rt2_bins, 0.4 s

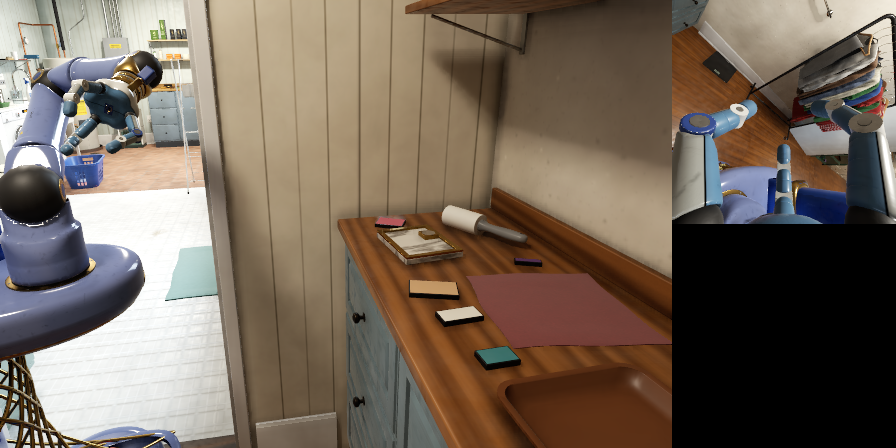R 175 -188 302, -47 -80 -36, -85 30 43, 69, tips 0 -43 147, 37 21 147, -37 21 147. Base. Camera 207 -1018 409, 42 84 -34, 89 -45 -2

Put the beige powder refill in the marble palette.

0 128 128 128 128 128 128 131 128 128 128 128 128 128 128 128 128 149 52 128
